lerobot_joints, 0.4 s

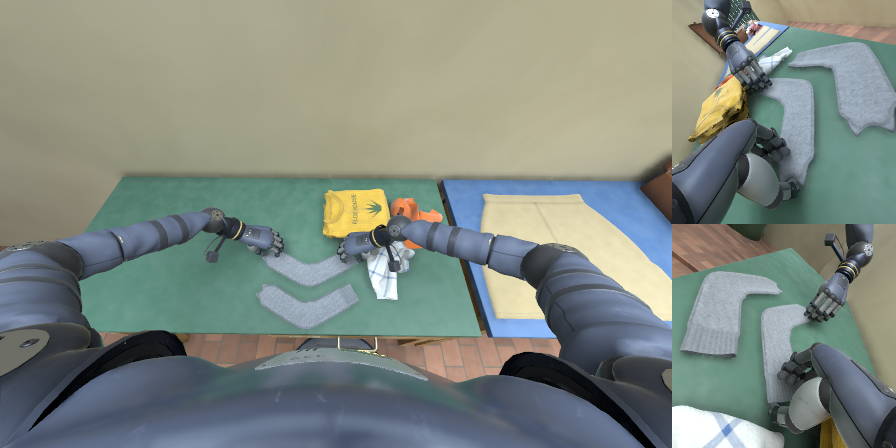R joints 48 33 -89 85 91 -36 -56, 422 -38 817, 0 7 -100, -2 100 7, 34, tips 15 22 124, 21 71 126, 4 71 126, -13 70 122, -28 73 110. L joints 45 55 -85 80 121 -43 -93, 429 250 816, 0 -7 -100, -4 100 -7, 33, tips 15 -22 124, 21 -70 125, 4 -71 125, -12 -71 122, -28 -73 109. Torso joints 832. Base. Head 3 58. Camera 118 3 1529, 53 3 -85, 5 -100 0
{"right_j1.pos": 47.9, "right_j2.pos": 32.7, "right_j3.pos": -89.3, "right_j4.pos": 84.6, "right_j5.pos": 91.4, "right_j6.pos": -35.6, "right_j7.pos": -56.5, "right_grip.pos": 35, "right_thumb_x.pos": 14.8, "right_thumb_y.pos": 22.3, "right_thumb_z.pos": 124.4, "right_index_x.pos": 21.3, "right_index_y.pos": 71.0, "right_index_z.pos": 125.6, "right_middle_x.pos": 4.0, "right_middle_y.pos": 71.1, "right_middle_z.pos": 125.6, "right_ring_x.pos": -12.6, "right_ring_y.pos": 70.4, "right_ring_z.pos": 121.9, "right_little_x.pos": -27.8, "right_little_y.pos": 73.3, "right_little_z.pos": 109.6, "left_j1.pos": 45.3, "left_j2.pos": 54.6, "left_j3.pos": -85.3, "left_j4.pos": 80.0, "left_j5.pos": 120.9, "left_j6.pos": -43.1, "left_j7.pos": -93.1, "left_grip.pos": 35, "left_thumb_x.pos": 15.0, "left_thumb_y.pos": -22.5, "left_thumb_z.pos": 124.2, "left_index_x.pos": 20.9, "left_index_y.pos": -70.5, "left_index_z.pos": 125.0, "left_middle_x.pos": 3.9, "left_middle_y.pos": -70.9, "left_middle_z.pos": 125.5, "left_ring_x.pos": -12.4, "left_ring_y.pos": -71.3, "left_ring_z.pos": 121.5, "left_little_x.pos": -27.9, "left_little_y.pos": -73.1, "left_little_z.pos": 109.2, "t1.pos": 832.4, "forward.pos": 0.0, "left.pos": 0.0, "turn_left.pos": 0.0, "pan.pos": 3.0, "tilt.pos": 58.1}

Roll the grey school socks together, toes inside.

{"right_j1.pos": 47.8, "right_j2.pos": 32.7, "right_j3.pos": -89.2, "right_j4.pos": 84.6, "right_j5.pos": 91.5, "right_j6.pos": -35.5, "right_j7.pos": -56.7, "right_grip.pos": 16, "right_thumb_x.pos": 15.9, "right_thumb_y.pos": 34.5, "right_thumb_z.pos": 122.3, "right_index_x.pos": 20.3, "right_index_y.pos": 63.3, "right_index_z.pos": 124.5, "right_middle_x.pos": 4.0, "right_middle_y.pos": 67.5, "right_middle_z.pos": 124.5, "right_ring_x.pos": -12.6, "right_ring_y.pos": 63.6, "right_ring_z.pos": 121.9, "right_little_x.pos": -27.8, "right_little_y.pos": 66.7, "right_little_z.pos": 109.6, "left_j1.pos": 45.1, "left_j2.pos": 54.6, "left_j3.pos": -85.4, "left_j4.pos": 80.1, "left_j5.pos": 120.9, "left_j6.pos": -42.9, "left_j7.pos": -93.2, "left_grip.pos": 29, "left_thumb_x.pos": 14.9, "left_thumb_y.pos": -23.8, "left_thumb_z.pos": 124.5, "left_index_x.pos": 20.9, "left_index_y.pos": -69.7, "left_index_z.pos": 125.5, "left_middle_x.pos": 4.4, "left_middle_y.pos": -69.6, "left_middle_z.pos": 125.4, "left_ring_x.pos": -12.4, "left_ring_y.pos": -70.6, "left_ring_z.pos": 121.6, "left_little_x.pos": -27.9, "left_little_y.pos": -72.3, "left_little_z.pos": 109.3, "t1.pos": 832.2, "forward.pos": 0.0, "left.pos": 0.0, "turn_left.pos": 0.0, "pan.pos": 2.8, "tilt.pos": 58.1}
